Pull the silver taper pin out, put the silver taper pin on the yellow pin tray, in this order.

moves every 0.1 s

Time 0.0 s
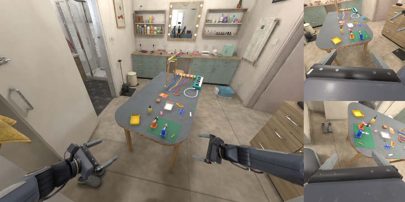C536 R563641337449562559542458581110e584542256 L449620320553545572576513436110e439539226

hold
L504501504
L511502511499501501494
L519503520498502502500
R499499499 L525505527497503502496
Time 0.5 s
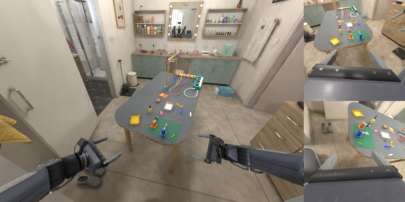C536 R563641337449562559542458581110e584542256 L455621327553547570574514434100e434539230

L530507533496503502500
L533508536496503503496
L536508538496504503500
L537509538496504503495
L537510538496503503500
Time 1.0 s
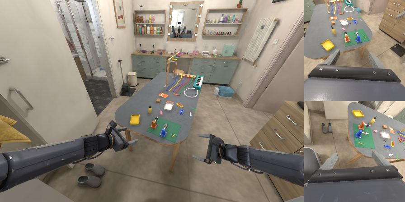C536 R563641337449563559542458581110e584542256 L473626346555556562569512428091e419540254

L536510537496503503496
L535510538496504503500
L535511538496504503495
L535512537496503504500
L536512537496503504495
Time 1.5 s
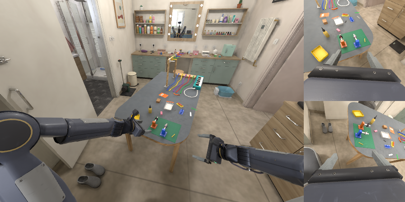C536 R563641337449563559542458581110e584542256 L493633366556564553563510423077e424545283

L536513536496504504500
R500499499 L534515536495504504494
L533517535495504504500
L534519535495504504493
L533521534495505504500
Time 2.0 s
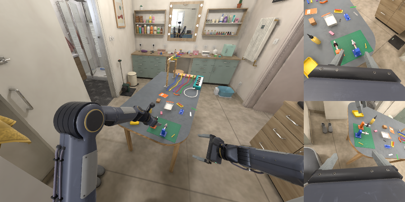C536 R563641337449563559542458581110e583542255 L512642386555572542556506417064e452552301

L532523531495505504500
L530526528494505505500
L526527523494506505500
L520526517495505504500
L513522509496504503497
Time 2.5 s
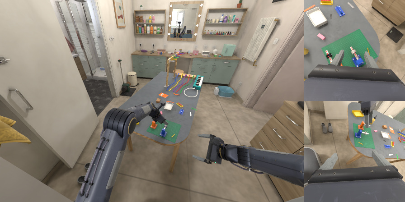C536 R563641337449562559542458581110e583542255 L526656398552581528547501412064e472570315

L506513504497502502497
L501505501499501501500
hold
hold
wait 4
L498498499
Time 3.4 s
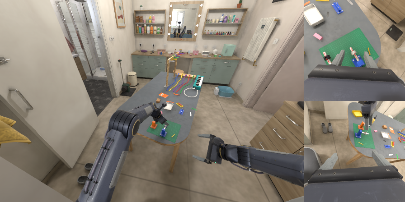C536 R563641337449562559542458581110e583542255 L527659399551582526545500411061e475575317

hold
hold
hold
L502506500500500500479
L504513502500500500461
L505516502
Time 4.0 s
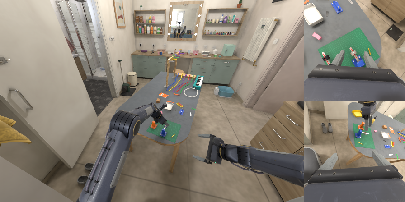C536 R563641337449562559542458581110e583542255 L528662399551582526545500411061e475577318

L504515502500500499460
L503511501500500499471
L502508501
L502505500
hold
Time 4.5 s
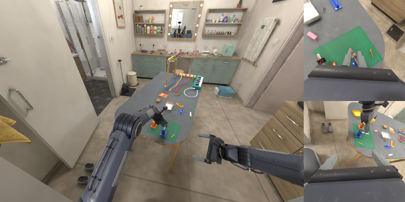C536 R563641337449562559542458581110e583542255 L530668400551582526545499411018e476582320

L499500500
L499499500501500500482
hold
L499499499500500500500
hold
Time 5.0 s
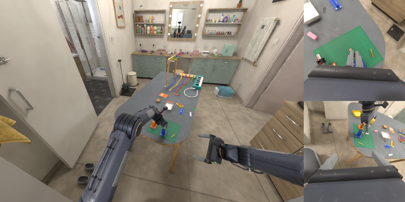C536 R563641337449562559542458581110e583542255 L530668401551582526545500411004e476582321

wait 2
L500497499
L500495499
L500492499
L499488499
L499485499
L499483499
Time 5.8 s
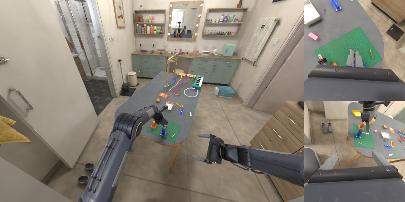C536 R563641336449562559542458581110e583542255 L530665400551582526545500411004e477580319

L499484499
L499485499
L499487499
L499489498
L499493498
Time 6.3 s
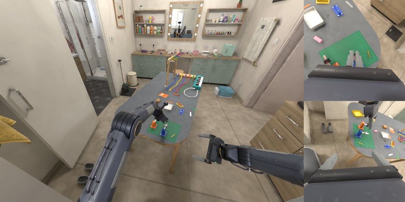C536 R563641337449562559542458581110e583542255 L530658401551582526545500411004e476577318

L499497499
hold
hold
L493497501502505504500
L487495503504511509500
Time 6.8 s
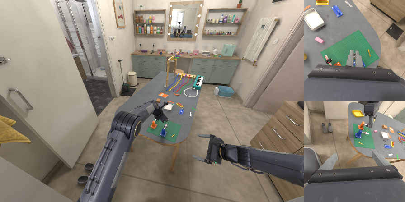C536 R563641337449562559542458581110e583542255 L528656401549583525541503409004e476577318

L478494507506517515500
L469494510508521519500
L460494513509524521500
L453495516510526523500
L448498518510526523500
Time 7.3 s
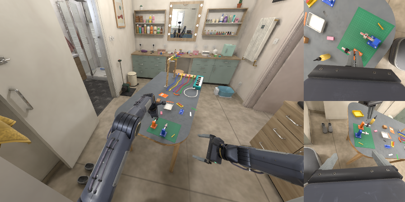C536 R563641337449562559542458581110e583542255 L509654408526594523494526404004e475580320

L446500519510526523500
L445504519510526523500
L445507519510527524500
L447511518510526524500
L449514518511527524500
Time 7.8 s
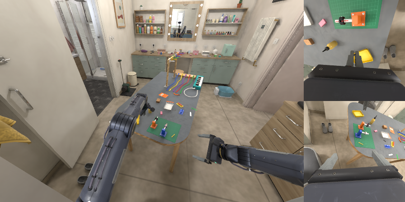C536 R563641337449562559542458581110e583542255 L483657418501594533444528422004e471583323

L454519517511527523500
L459522515510526523500
L467525511510524522500
L476524508509521519500
L486520504507517514500
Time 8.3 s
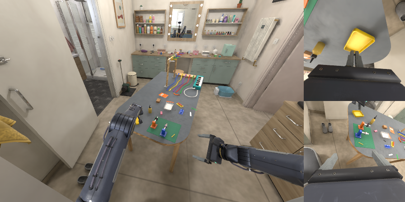C536 R563641337449562559542458581110e583542255 L463671426484582554407505464004e469585324

L492516502505512510500
L496509500503507506500
L499503499501502502500
hold
hold
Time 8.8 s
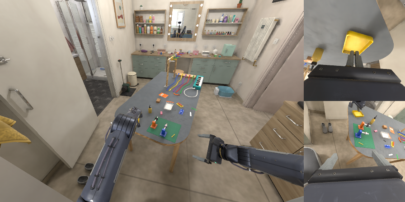C536 R563641337449562559542458581110e583542255 L461674426483579559404500473004e471587325

L500504500
L500510500
L499514499
L499513499
L499510499500500499500
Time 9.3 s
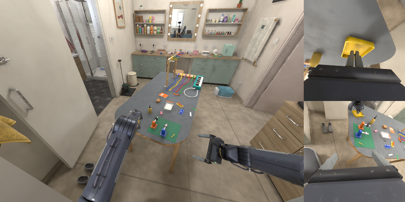C536 R563641337449562559542458581110e583542255 L461679427483579558404500473004e471590326

L500506499
L500503499
hold
hold
L499499499500500500514
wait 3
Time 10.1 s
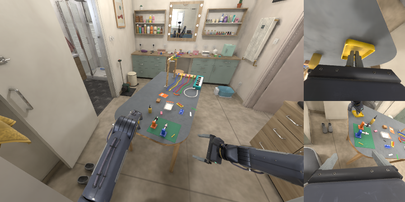C536 R563641337449562559542458581110e583542255 L461681427484580558404500473004e471591327

hold
hold
L500498499
L500492498
L500485496500500500510
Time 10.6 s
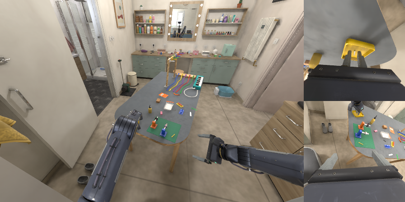C536 R563641337449562559542458581110e583542255 L462680426484580558404500473018e471591326

L501475492
L502466489500500500521
L504458483
L505454479500500500518
L505459480
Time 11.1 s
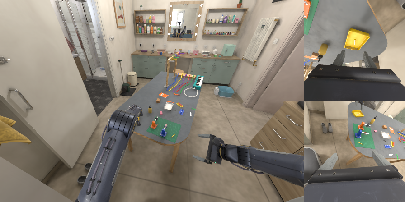C536 R563641337449562559542458581110e583542255 L464662420484579559404500473060e472574318

L503470485
L501485491
hold
L499499499
hold
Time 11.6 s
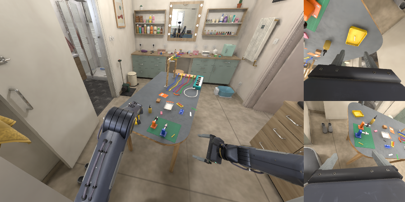C536 R563641337449562559542458581110e584542255 L464654416484580558404500473060e472568313

hold
hold
hold
hold
hold
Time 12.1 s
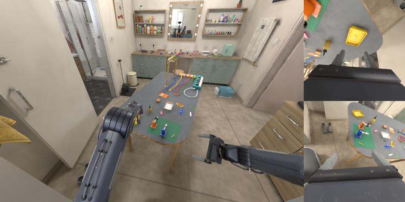C536 R563641337449562559542458581110e584542255 L464654416484580558404500473060e472568313

hold
hold
hold
hold
hold
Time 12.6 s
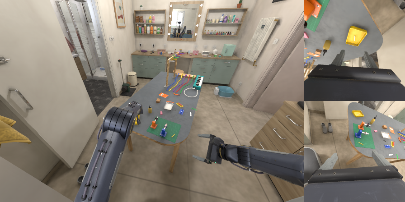C536 R563641337449562559542458581110e583542255 L465654416484580558404500473060e472568313

done
